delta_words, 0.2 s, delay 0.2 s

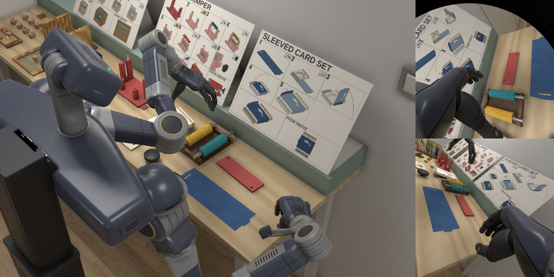R 188 1130 914, -15 91 38, 2 -38 92, 21, tips 15 28 124, 21 64 126, 4 66 125, -12 65 122, -27 67 109. L -56 1048 1300, 0 100 -1, -99 0 14, 96, tips 15 18 120, 21 -112 121, 4 -113 122, -13 -114 118, -28 -111 98. Base. Camera 2067, 0 67 74, 100 1 0

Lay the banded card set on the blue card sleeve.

R left 35 down 25 away 19 tipaway 8 ccw 15 close 1t500501500i500500500m500499500r500500500l500500500 L left 32 down 26 away 40 cw 18t500501500i500499500m500500500r500500500 B500500500
